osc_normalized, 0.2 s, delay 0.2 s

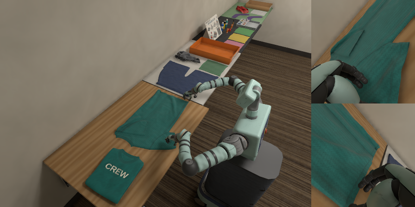R 621 -259 49, 0 0 -100, 100 0 0, 33, tips 13 18 104, 18 63 105, 3 66 105. L 484 256 50, 0 0 -100, -100 0 0, 38, tips 13 -15 104, 18 -65 105, 3 -67 105. Base. Camera 74 1070 1302, 41 -60 -68, -83 -56 0

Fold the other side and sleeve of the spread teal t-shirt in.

[0.003, 0.000, -0.003, 0.000, 0.000, 0.000, 0.02, 0.000, 0.000, 0.000, 0.000, 0.000, 0.000, 0.000, 0.000, 0.000, -0.003, 0.002, -0.002, 0.000, 0.000, 0.000, -0.03, 0.000, 0.000, 0.000, 0.000, 0.000, 0.000, 0.000, 0.000, 0.000, 0.000, 0.000, 0.000]
